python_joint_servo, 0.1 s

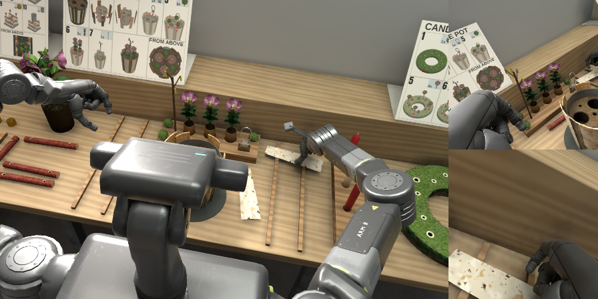R joints 92 31 -118 59 -97 32 -126, 682 -239 897, 3 21 -98, 99 -17 0, 38, tips 15 10 114, 15 84 115, 6 43 74, -10 40 67, -21 40 59. L joints 83 82 -55 115 103 -64 24, 420 286 1179, 4 -39 -92, -94 28 -17, 26, tips 15 -18 124, 15 -75 125, 7 -44 74, -10 -40 66, -22 -39 59. Torso joints 326. Base. Camera -194 -88 1796, 68 8 -73, 17 -98 6
right.servo_j([1.599, 0.539, -2.055, 1.028, -1.695, 0.559, -2.198])
right.gripper.move(0.038)
right.move_thumb(0.015, 0.010, 0.114)
right.move_index(0.015, 0.084, 0.115)
right.move_middle(0.006, 0.043, 0.074)
right.move_ring(-0.010, 0.040, 0.067)
right.move_little(-0.021, 0.040, 0.059)
left.servo_j([1.443, 1.423, -0.962, 2.004, 1.804, -1.119, 0.415])
left.gripper.move(0.026)
left.move_thumb(0.015, -0.018, 0.124)
left.move_index(0.015, -0.075, 0.125)
left.move_middle(0.007, -0.044, 0.074)
left.move_ring(-0.010, -0.040, 0.066)
left.move_little(-0.022, -0.039, 0.059)
torso.move(0.326)
base.move(0.000, 0.000, 0.000)

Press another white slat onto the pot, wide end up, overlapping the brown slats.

right.servo_j([1.565, 0.528, -2.053, 1.001, -1.700, 0.532, -2.198])
right.move_middle(0.007, 0.044, 0.073)
right.move_ring(-0.010, 0.041, 0.066)
left.move_index(0.016, -0.074, 0.125)
left.move_middle(0.007, -0.044, 0.073)
left.move_little(-0.022, -0.039, 0.060)
